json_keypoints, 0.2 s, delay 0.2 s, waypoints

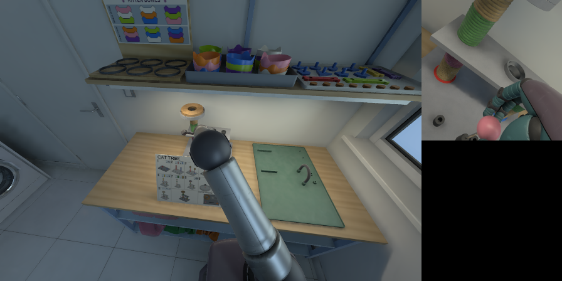R 658 278 215, 1 0 -100, 100 -5 1, 26, tips 15 27 124, 24 68 125, 6 68 125, -10 43 56, -22 42 51. Base. Camera 25 165 864, 72 8 -69, 11 -99 0
{"arm": {"points": [656.7, 277.3, 334.5, 634.9, 279.1, 214.3, 680.7, 276.7, 214.7], "thumb": [14.7, 27.2, 123.5], "index": [23.6, 68.0, 124.8], "middle": [5.7, 68.0, 124.8], "ring": [-10.0, 42.8, 55.9], "little": [-21.7, 41.6, 51.0]}, "base": [0.0, 0.0, 0.000]}

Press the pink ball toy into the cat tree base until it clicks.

{"arm": {"points": [687.6, 395.5, 310.6, 673.8, 396.7, 190.4, 704.9, 395.8, 190.9], "thumb": [17.3, 56.1, 112.5], "index": [21.4, 51.7, 119.7], "middle": [5.9, 52.6, 118.3], "ring": [-10.1, 43.1, 55.8], "little": [-21.0, 40.7, 51.7]}, "base": [0.0, -0.1, 0.000]}
